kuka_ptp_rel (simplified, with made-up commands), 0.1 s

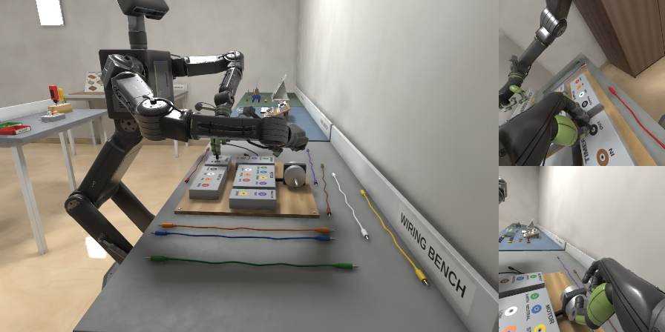R joints 60 50 -56 54 137 -71 -55, 568 -287 143, -9 63 -77, 67 61 42, 15, tips 18 26 106, 18 68 108, 6 44 74, -10 40 66, -22 39 59. L joints 97 18 -120 116 62 -17 26, 322 -93 74, 2 -15 -99, 0 99 -15, 2, tips 14 -39 124, 24 -56 126, 6 -56 125, -10 -43 56, -22 -42 51. Torso joints 418. Base. Camera 516 -1204 407, -6 94 -33, 100 6 0

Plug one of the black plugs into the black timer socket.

R: PTP_REL {A1 0.02, A2 -0.04, A3 -0.01, A4 -0.07, A5 -0.01, A6 -0.03, A7 -0.01}
R: GRIP(14.9)
L: PTP_REL {A1 -0.37, A2 -0.14, A3 0.08, A4 -0.24, A5 -0.26, A6 -0.09, A7 0.05}
L: GRIP(0.0)
